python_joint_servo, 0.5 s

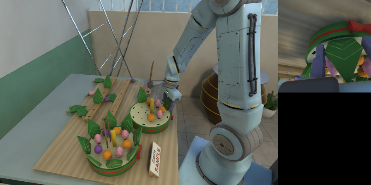R joints 25 15 -5 137 13 31 67, 369 -140 77, 11 10 -99, -84 55 -4, 57. Torso joints 440. Base. Camera 121 448 547, 47 -68 -56, -82 -57 1
arm.servo_j([0.434, 0.258, -0.082, 2.389, 0.227, 0.547, 1.170])
arm.gripper.move(0.057)
torso.move(0.440)
base.move(0.000, 0.000, 0.000)

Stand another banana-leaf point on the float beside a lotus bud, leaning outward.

arm.servo_j([0.362, 0.186, -0.118, 2.227, 0.077, 0.843, 1.293])
